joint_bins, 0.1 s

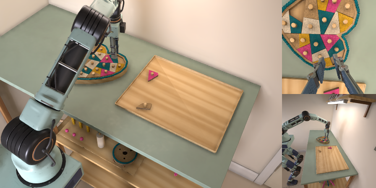R joints 3 55 30 64 -27 67 -84, 651 137 99, 1 0 -100, 94 35 1, 26. Torso joints 323. Base. Camera -189 -450 974, 58 30 -75, 50 -87 4

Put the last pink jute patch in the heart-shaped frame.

136 126 125 130 130 126 132 48 128 128 128 128
